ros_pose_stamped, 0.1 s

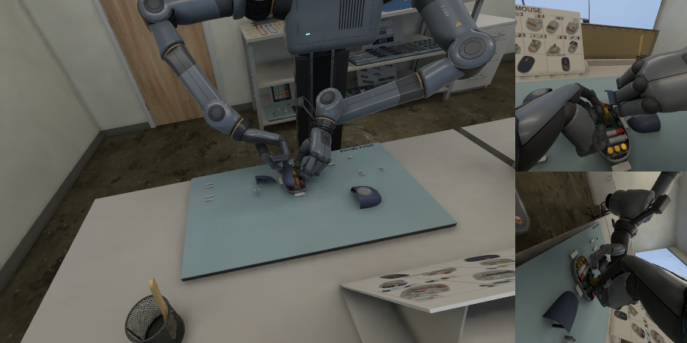R 456 -199 817, 56 24 -80, -23 96 12, 0, tips 20 52 119, 25 63 125, 6 44 75, -13 40 67. L 439 -146 789, 17 -62 -76, -98 -21 -4, 6, tips 17 -30 107, 25 -62 109, 6 -44 75, -13 -40 66. Base. Camera 992 -180 1259, -77 -11 -63, -3 99 -14
right_pose: {position: {x: 0.4565, y: -0.1987, z: 0.8165}, orientation: {x: -0.093, y: 0.943, z: 0.096, w: 0.305}}
right_gripper: {position: 0.0000}
right_thumb: {thumb_x: 0.0197, thumb_y: 0.0518, thumb_z: 0.1187}
right_index: {index_x: 0.0249, index_y: 0.0630, index_z: 0.1251}
right_middle: {middle_x: 0.0056, middle_y: 0.0438, middle_z: 0.0749}
right_ring: {ring_x: -0.0131, ring_y: 0.0402, ring_z: 0.0665}
left_pose: {position: {x: 0.4389, y: -0.1463, z: 0.7894}, orientation: {x: 0.726, y: -0.596, z: 0.279, w: 0.200}}
left_gripper: {position: 0.0061}
left_thumb: {thumb_x: 0.0171, thumb_y: -0.0304, thumb_z: 0.1074}
left_index: {index_x: 0.0253, index_y: -0.0621, index_z: 0.1090}
left_middle: {middle_x: 0.0056, middle_y: -0.0439, middle_z: 0.0745}
left_ring: {ring_x: -0.0131, ring_y: -0.0403, ring_z: 0.0662}
base: {forward: 0.0000, left: 0.0000, turn_left: 0.000}

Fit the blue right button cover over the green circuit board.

right_pose: {position: {x: 0.4682, y: -0.2045, z: 0.8262}, orientation: {x: -0.107, y: 0.946, z: 0.105, w: 0.289}}
right_thumb: {thumb_x: 0.0218, thumb_y: 0.0561, thumb_z: 0.1169}
right_index: {index_x: 0.0242, index_y: 0.0557, index_z: 0.1233}
right_middle: {middle_x: 0.0056, middle_y: 0.0437, middle_z: 0.0740}
right_ring: {ring_x: -0.0133, ring_y: 0.0398, ring_z: 0.0658}
left_thumb: {thumb_x: 0.0174, thumb_y: -0.0299, thumb_z: 0.1073}
left_index: {index_x: 0.0249, index_y: -0.0622, index_z: 0.1090}
left_middle: {middle_x: 0.0056, middle_y: -0.0437, middle_z: 0.0744}
left_ring: {ring_x: -0.0132, ring_y: -0.0403, ring_z: 0.0663}
